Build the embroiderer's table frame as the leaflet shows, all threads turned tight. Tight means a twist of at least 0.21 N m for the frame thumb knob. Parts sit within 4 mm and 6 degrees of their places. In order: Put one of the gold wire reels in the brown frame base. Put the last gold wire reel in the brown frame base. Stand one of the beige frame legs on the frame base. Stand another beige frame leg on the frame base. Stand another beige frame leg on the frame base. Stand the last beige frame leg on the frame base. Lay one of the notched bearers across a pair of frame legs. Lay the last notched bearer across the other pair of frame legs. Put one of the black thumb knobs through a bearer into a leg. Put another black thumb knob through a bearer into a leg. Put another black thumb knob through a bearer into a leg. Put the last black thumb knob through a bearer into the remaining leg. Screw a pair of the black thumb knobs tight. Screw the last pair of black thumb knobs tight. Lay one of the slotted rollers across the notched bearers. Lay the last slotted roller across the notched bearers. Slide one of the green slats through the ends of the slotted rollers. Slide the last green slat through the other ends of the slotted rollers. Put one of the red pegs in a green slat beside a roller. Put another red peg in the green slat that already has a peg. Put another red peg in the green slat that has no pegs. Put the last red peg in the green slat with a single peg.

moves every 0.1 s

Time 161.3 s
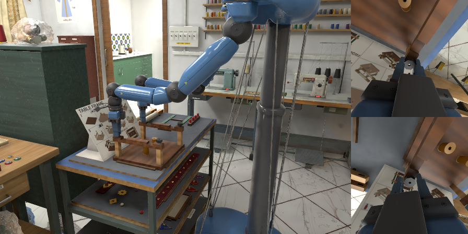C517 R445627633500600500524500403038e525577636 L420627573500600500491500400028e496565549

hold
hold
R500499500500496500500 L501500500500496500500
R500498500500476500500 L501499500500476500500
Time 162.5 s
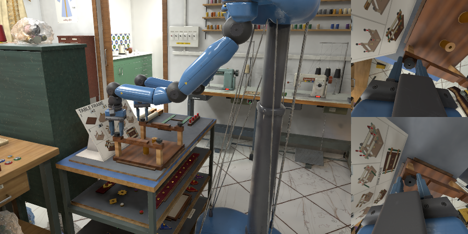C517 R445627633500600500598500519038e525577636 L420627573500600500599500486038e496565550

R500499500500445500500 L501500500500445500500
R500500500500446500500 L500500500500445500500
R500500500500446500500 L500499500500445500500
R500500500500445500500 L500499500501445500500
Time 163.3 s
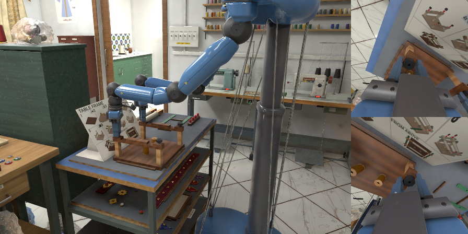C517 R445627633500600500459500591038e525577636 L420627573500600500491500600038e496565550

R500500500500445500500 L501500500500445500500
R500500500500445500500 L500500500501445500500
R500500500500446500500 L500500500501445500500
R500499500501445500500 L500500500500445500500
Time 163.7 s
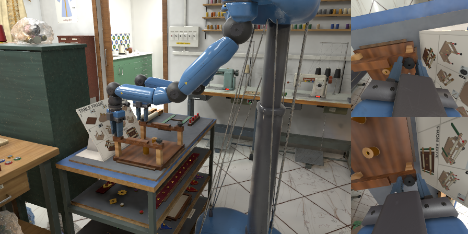C517 R445627633500600500405500530038e525577636 L420627573500600500420500560038e496565549

R501499500501445500500 L500500500500446500500
R501500499500445500500 L500499500500446500500
R500500500500445500500 L501499500500445500500
R500500500500445500500 L501499500500445500500
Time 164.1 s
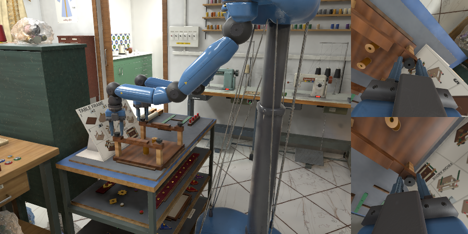C517 R445627633500600500414500448038e525577636 L420626573500600500402500480038e496565550

R500500500500449500500 L500500500500449500500
R500500500500469500500 L500500500500468500500
R500499500500490500500
hold
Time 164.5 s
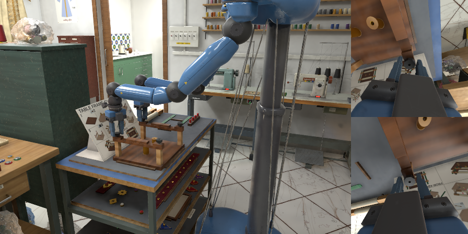C517 R445627633500600500449500414038e525577636 L420627573500600500423500436038e496565550

L500500500500500500500
hold
R501500500500500500462 L500499500500500500462
hold
hold
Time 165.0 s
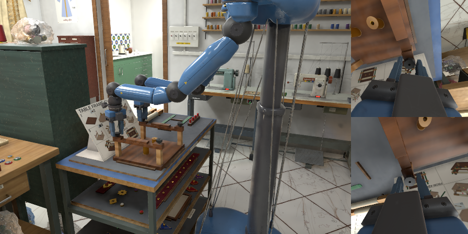C517 R445627633500600500449500414031e525577636 L420627573500600500423500436030e496565550

hold
hold
hold
R500500500500504500500 L500500500500504500500
R500501500500523500500 L500501500500524500500
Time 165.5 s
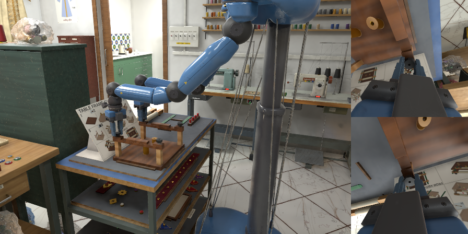C517 R445627633500600500447500415028e525577636 L420627573500600500422500438028e496565550

R500501500500544500500 L501502500500544500500
R500502500500553500500 L501502500500553500500
R500502500500555500500 L500502500500555500500
R500502500500555501500 L500502500500555500500
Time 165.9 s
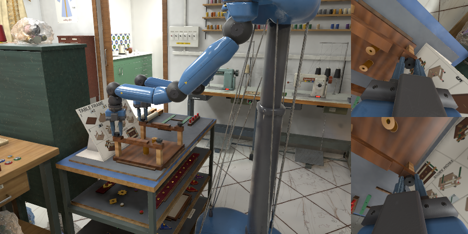C517 R445627633500600500403500474028e524576636 L420627573500600500400500508028e496565550

R500501500500555501500 L500502500500555500500
R500501500500555500500 L500502500500555500500
R499501500500555500500 L500502500500555500500
R499501500500555500500 L500502500500555500500
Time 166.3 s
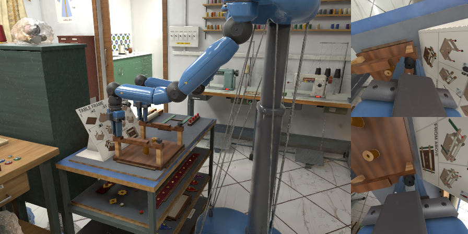C517 R445627633500600500417500555028e525577636 L420627573500600500440500580028e496565550

R500501500500555500500 L500502500500555500500
R500501500500555500500 L500502500500555500500
R500501500500555500500 L500502500500555500500
R500501501500555500500 L500502500500555500500
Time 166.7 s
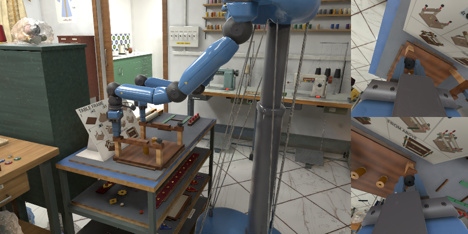C517 R445627633500600500476500597028e525577636 L420627573500600500509500600028e496565550

R500501501500555500500 L500501500500555500500
R500501500500555500500 L500501500500555500500
R500501500501555500500 L500501500500555500500
R500501500501555500500 L500501500500555500500
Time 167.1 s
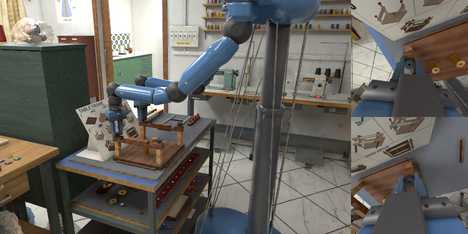C517 R445627633500600500565500576028e525577636 L420627573500600500586500551028e496565550

R500501501500555500500 L500501500500555500500
R500501501500555500500 L500501500500555500500
R500501500500555500500 L500501500500555500500
R500501500500555499500 L500501500500555500500
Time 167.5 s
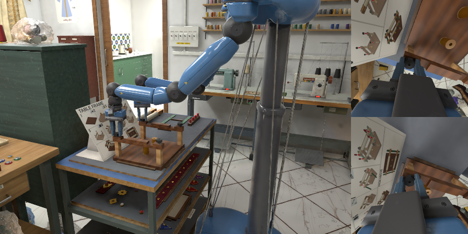C517 R445627633499600500600501502028e525577636 L420627573500600500595500469028e496565549

R500501500500555499500 L501501500500555500500
R500501500500555500500 L501501500500555500500
R500501500500555500500 L500501500500555500500
R500501500500555500500 L500501500500555500500
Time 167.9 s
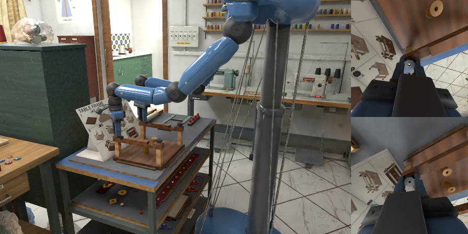C517 R445627633500600500567500426028e525577636 L420627573500600500539500408028e496565550

R500501500500551500500 L500501500500551500500
R500501500500532500500 L500501500500532500500
hold
hold
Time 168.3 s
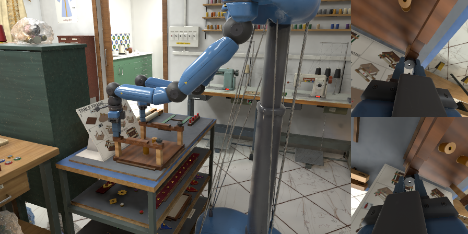C517 R445627633500600500524500403028e525577636 L420627573500600500491500400028e496565550

L500501500500500500500
hold
R500501500500500500510 L500501500500500500510
hold
hold
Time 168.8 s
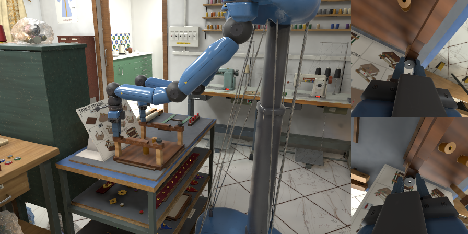C517 R445627633500600500524500403035e525577636 L420627573500600500490500400028e496565550

hold
R500499500500495500500 L500500500500495500500
R500498500500476500500 L501498500500475500500
R500497500500455500500 L501497500500454500500
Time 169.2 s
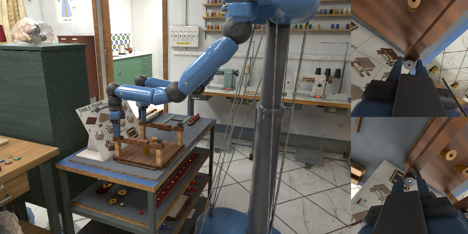C517 R445627633500600500539500408038e525577636 L420627573500600500507500400038e496565549

R501498500500446500500 L500498500500445500500
R500499500500445500500 L500499500500444500500
R500500500500445500500 L500500500500444500500
R500500500500444500500 L500500500500443500500
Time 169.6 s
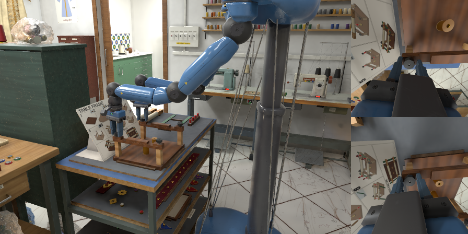C517 R445627633500600500598500478038e525577636 L420627573500600500586500449038e496565549

R500500500500444500500 L500500500500443500500
R500500500500445500500 L500499500500444500500
R501500500500444500500 L500499500500443500500
R501500500500444500500 L500499501500443500500
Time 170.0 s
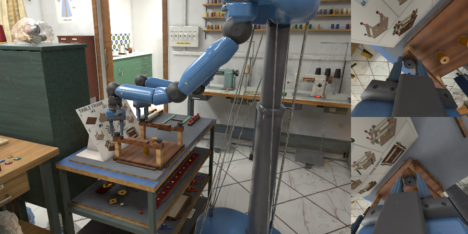C517 R445627633500600500580501560038e525577636 L420627573500600500594500534038e496565549

R500499500500445500500 L500500501500444500500
R500499500500445500500 L501500500500444500500
R500500500501444500500 L501500499500443500500
R500500500501444500500 L500500500500443500500
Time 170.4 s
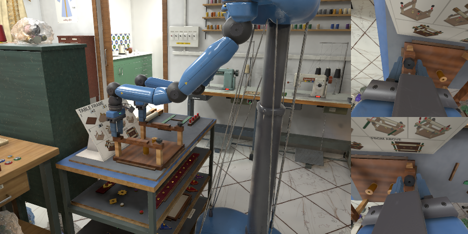C517 R445627633500600500507500600038e525577636 L420627573500600500535501594038e497566550

R501500499500445500500 L500499500501444500500
R500500500500445500500 L500499500501443500500
R500500500500444500500 L500500500500443500500
R500499500500444500500 L500500500500447500500
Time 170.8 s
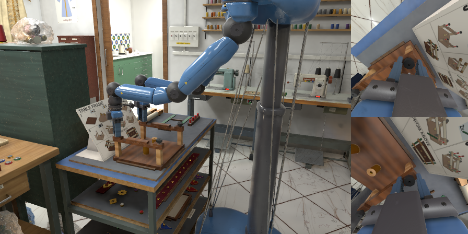C517 R445627633500600500437500578038e525577636 L420627573500600500460500592038e496565550

R500499500501444500500 L501500500500468500500
R500499500501445500500 L501500500500489500500
R501500500500445500500
R501500500500448500500
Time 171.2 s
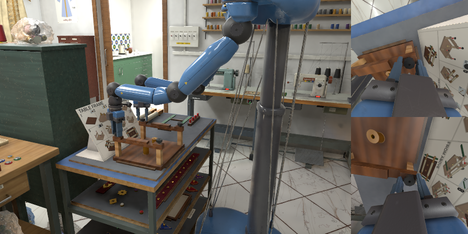C517 R445627633500600500400500494038e525577636 L420627573500600500435500576038e496565550

R500500500500468500500
R500500500500489500500
hold
hold
R500499500500500500462 L500499500500500500462
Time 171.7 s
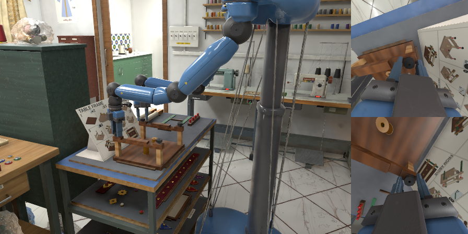C517 R445627633500600500403500475038e525577636 L420627573500600500436500576038e496565550

hold
hold
hold
hold
hold
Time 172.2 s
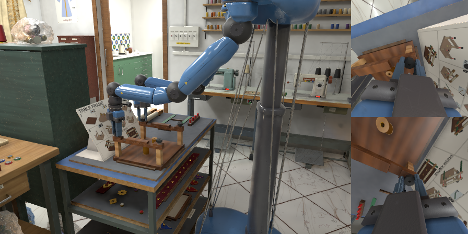C517 R445627633500600500403500475028e525577636 L420627573500600500436500576028e496565550

R501500500500504500500 L500500500500504500500
R501501500500523500500 L500501500500523500500
R500502499500542500500 L500502500500543500500
R500502499500550500500 L500502500500551500500
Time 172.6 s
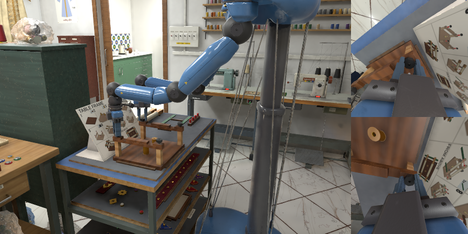C517 R445627633500600500400500509028e525577636 L420627573500600500465500594028e496565550

R500502500500552500500 L500502500500553500500
R500502500499552500500 L500502500500553500500
R500502500499552500500 L500502500500553500500
R500502500500553500500 L500502500500554500500
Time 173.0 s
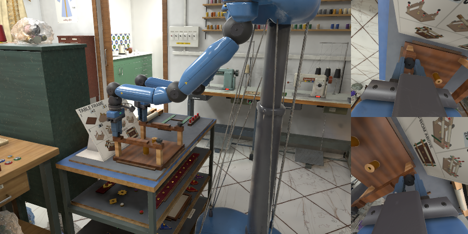C517 R445627633500600500437500577028e525577636 L420627573500600500544500590028e496565550

R499502500500553500500 L500502500500553500500
R499502500499552500500 L500502500500553500500
R499502500500552500500 L500502500500553500500
R499502500500552500500 L500502500500553500500
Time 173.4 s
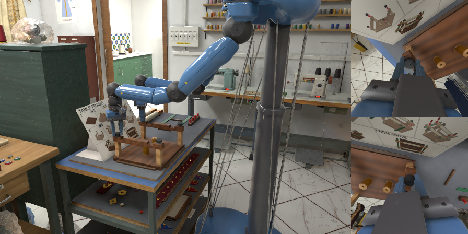C517 R445627633500600500512500599028e524576636 L420627573500600500596500529028e496565550

R500502500500552501500 L500502500500554500500
R500502500500553501500 L500502500500554500500
R499501500500553500500 L500501500500553500500
R499501501500552500500 L500501501500553501500
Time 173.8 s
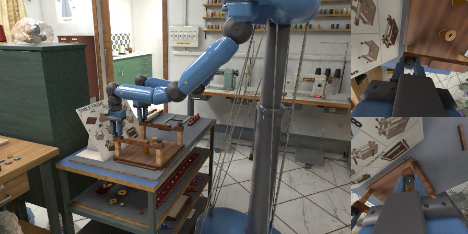C517 R445627633500600500580500560028e524577636 L420627573501600500587500450028e496565550

R500501501500552501500 L501501500500550501500
R500501501500552501500 L501501500500531501500
R500501501500549500500
R500501500501531500500 L501501500500503500500
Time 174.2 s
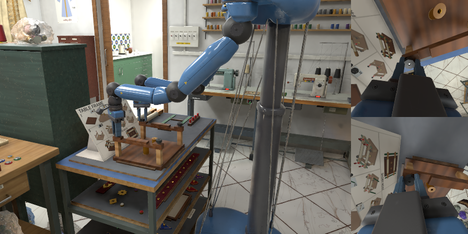C517 R445627633500600499599500488028e525577636 L420627573500600500555500417028e496565550

hold
hold
hold
R500501501500502501510 L501501500500501500510
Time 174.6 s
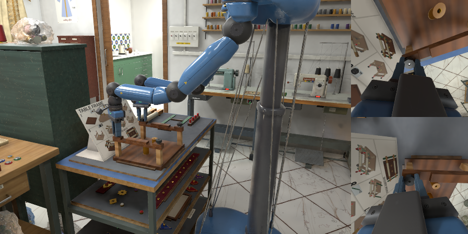C517 R445627633501600500598499479028e524576636 L420627573500600500555500416028e496565550

hold
hold
hold
hold
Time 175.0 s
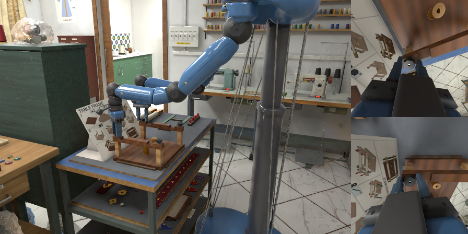C517 R445627633500600500598500478038e525577636 L420627573500600500554500416038e496565550

hold
R501496500 L500494500
R501488500 L500484500
R500480500 L501474500501499501500
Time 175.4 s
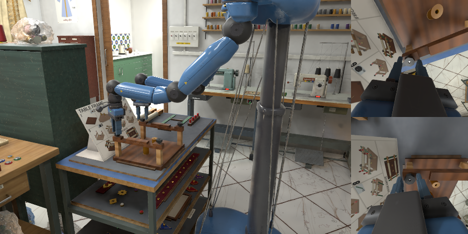C517 R445624633500600500598500478038e525577636 L420622573500600500554500416038e496565550

R500475499 L503465499
R501478499 L509464497501496502500
R500487500 L518468495501492504500
R500494500 L529477491503487506500
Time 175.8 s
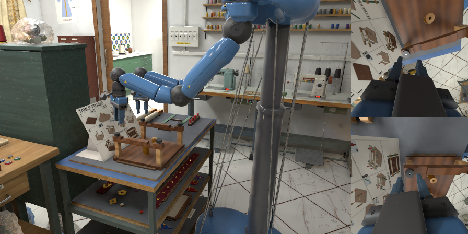C517 R445616633500600500598500478038e523576636 L424609572496600501559504420038e501569548

L539485488505481508500
R501499500 L547493485506476509500
L555500482508471509500
L560506480509468508500
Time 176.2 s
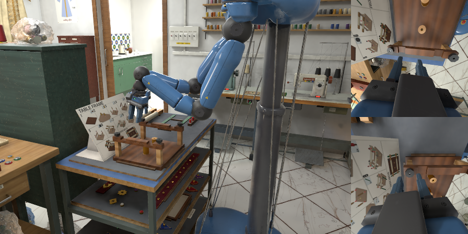C517 R445616633500600500598500478038e523576636 L444605566480598506582520446038e524583541

L561510480510467506500
L561514480511467504500
L560518480512466502500
L559520480512466500500
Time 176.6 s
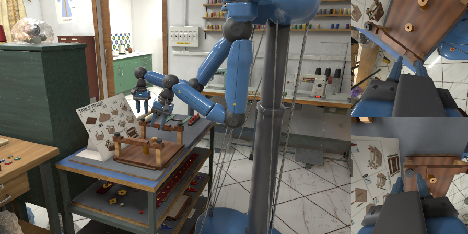C517 R445616633500600500598500478038e523576636 L474612556468594510595531504038e558590530

L558522480511467498500
L556525481510467496500
L555529481510467494500
L553533481509467493500
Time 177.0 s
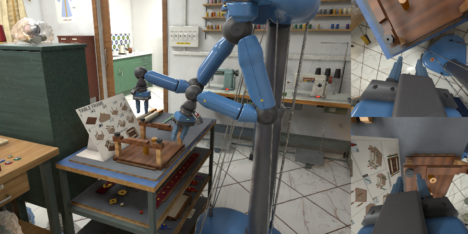C517 R445616633500600500598500478038e523576636 L499624547470595508581521555038e589583521

L551538482507467491500
L549543483505468489500
L545550483504469488500
L539557485502471488500
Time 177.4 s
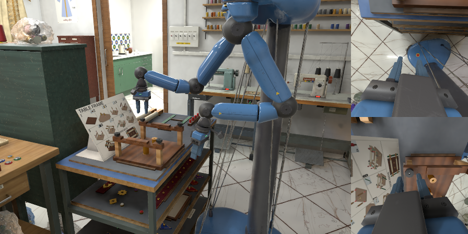C517 R445616633500600500598500478038e523576636 L520644539483598504547505588038e606574518

L533562488501475489500
L526566491500480490500
L518569493500485492500
L511569495499490494500
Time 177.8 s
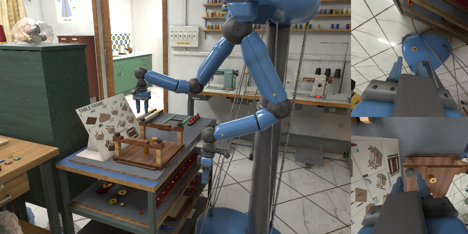C517 R445616633500600500598500478038e523576636 L530675536496600501521500598038e603576522

L507566497499493496500
L505561498500496497500
L503551499
L502539500
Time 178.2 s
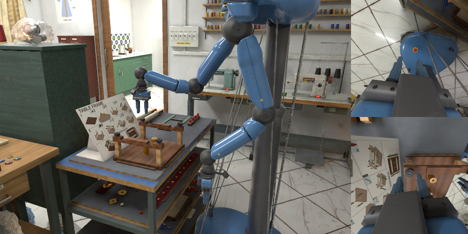C517 R445616633500600500598500478038e523576636 L532698535500600500515500599038e589583526

L502526500
L501515500
L501506500500499500500
hold
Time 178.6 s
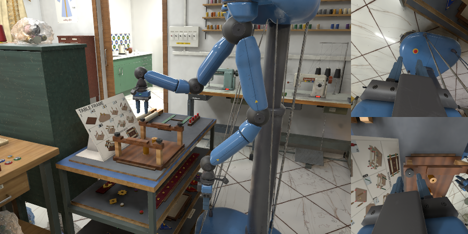C517 R445616633500600500598500478038e523576636 L532706535499600500515500599038e583586527

hold
hold
B499499500
B497495502
B495489506
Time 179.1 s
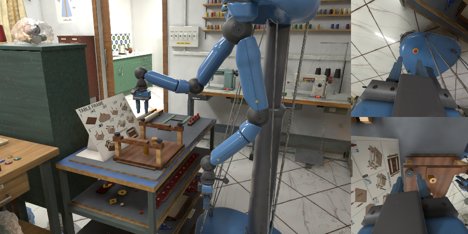C517 R446616633500600500598500478038e524576637 L533706536500600500514500599038e583586527

B492483509
B489477512
B486471514
B484467517
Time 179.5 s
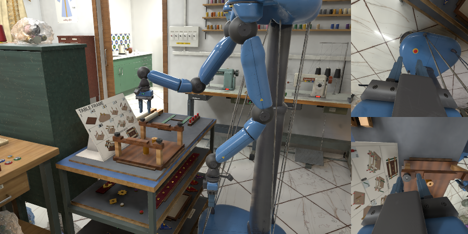C517 R450616637500600500598500482038e528576643 L541706543500600500511500599038e591586536

B482463519
L500500500 B480459521
B479457522
B479455524
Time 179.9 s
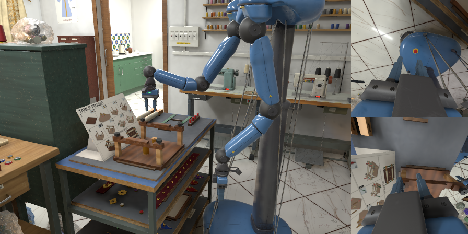C517 R458616645500600500599500488038e535576656 L554706557500600500505500600038e605586554

B478454524
B478454524
B478455523
B479456523
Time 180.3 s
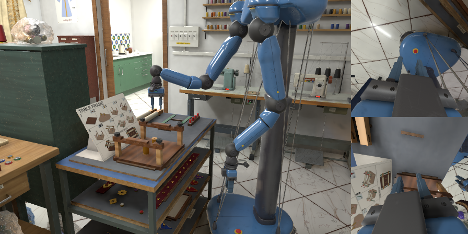C517 R466616655500600500600500495038e542576672 L569706574499600500497500600038e620586574

B480458522
B482461520
B483465518
B485470516
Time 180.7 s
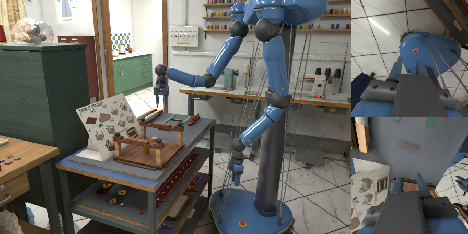C517 R473616664500600500600500502038e547576685 L580706589499600500491500600038e631586593

B488476513
B491481510
B494487507
B496493504
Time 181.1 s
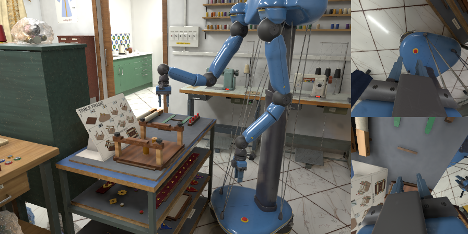C517 R476616669500600500600500505038e550576692 L586706597499600500487500599038e636586603

hold
hold
hold
hold
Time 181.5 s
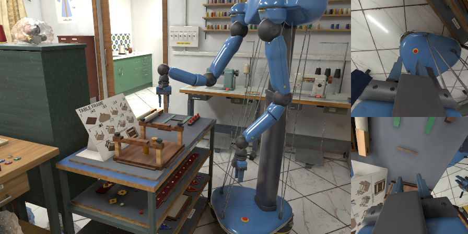C517 R476616668500600500600500505038e550576692 L586706597500600500487500599038e637586603

hold
hold
R504498491500492500500 L496489498500497500500
R508496482500483500500 L489478495500492500500
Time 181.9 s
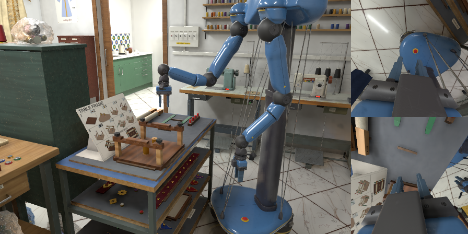C517 R476615667500600500599500510038e550576692 L585704597500600500485500599038e638585604

R510496479500475500500 L479469491500485500500
R509497479500469500500 L470462487500479500500
R508498481500467500500 L462457484500473500500
R507499483500466500500 L456454482500468500500
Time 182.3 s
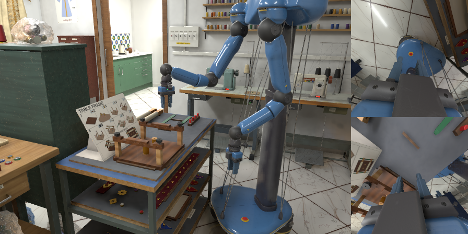C517 R480614658500600500585500552038e552576688 L573688592499600500456500590038e638585607

R507500484500465500500 L453453480500466500500
R507499484500465500500 L452453479500466500500
R507499484500466500500 L452453480500466500500
R507499485500466500500 L452454480501466500500
